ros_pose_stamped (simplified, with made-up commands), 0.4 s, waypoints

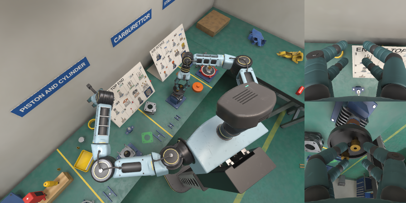R 457 -131 197, -31 24 -92, -62 -79 0, 26, tips 19 -21 131, 19 21 131, -19 21 131, -19 -21 131. L 584 414 340, 60 23 -77, 36 -93 0, 26, tips 18 21 131, 19 -21 131, -19 -22 131, -19 21 131. Base. Camera 56 337 1144, 38 -22 -90, -49 -87 0
right_pose: {position: {x: 0.4574, y: -0.1308, z: 0.1969}, orientation: {x: -0.926, y: 0.321, z: 0.187, w: 0.064}}
right_gripper: {position: 0.0258}
right_thumb: {thumb_x: 0.0187, thumb_y: -0.0208, thumb_z: 0.1308}
right_index: {index_x: 0.0186, index_y: 0.0212, index_z: 0.1309}
right_middle: {middle_x: -0.0186, middle_y: 0.0207, middle_z: 0.1306}
right_ring: {ring_x: -0.0186, ring_y: -0.0206, ring_z: 0.1311}
left_pose: {position: {x: 0.5841, y: 0.4141, z: 0.3401}, orientation: {x: -0.924, y: -0.171, z: -0.336, w: 0.062}}
left_gripper: {position: 0.0256}
left_thumb: {thumb_x: 0.0182, thumb_y: 0.0208, thumb_z: 0.1311}
left_index: {index_x: 0.0186, index_y: -0.0210, index_z: 0.1309}
left_middle: {middle_x: -0.0186, middle_y: -0.0215, middle_z: 0.1307}
left_ring: {ring_x: -0.0186, ring_y: 0.0212, ring_z: 0.1309}
base: {forward: 0.0000, left: 0.0000, turn_left: 0.000}

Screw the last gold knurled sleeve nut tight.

right_pose: {position: {x: 0.4553, y: -0.1453, z: 0.1973}, orientation: {x: -0.961, y: -0.191, z: 0.197, w: -0.037}}
right_gripper: {position: 0.0261}
right_thumb: {thumb_x: 0.0187, thumb_y: -0.0206, thumb_z: 0.1308}
right_index: {index_x: 0.0186, index_y: 0.0217, index_z: 0.1309}
right_middle: {middle_x: -0.0186, middle_y: 0.0209, middle_z: 0.1307}
right_ring: {ring_x: -0.0186, ring_y: -0.0203, ring_z: 0.1309}
left_pose: {position: {x: 0.5841, y: 0.4147, z: 0.3399}, orientation: {x: -0.924, y: -0.171, z: -0.336, w: 0.061}}
left_gripper: {position: 0.0254}
left_index: {index_x: 0.0186, index_y: -0.0216, index_z: 0.1308}
left_middle: {middle_x: -0.0186, middle_y: -0.0218, middle_z: 0.1307}
left_ring: {ring_x: -0.0186, ring_y: 0.0211, ring_z: 0.1309}
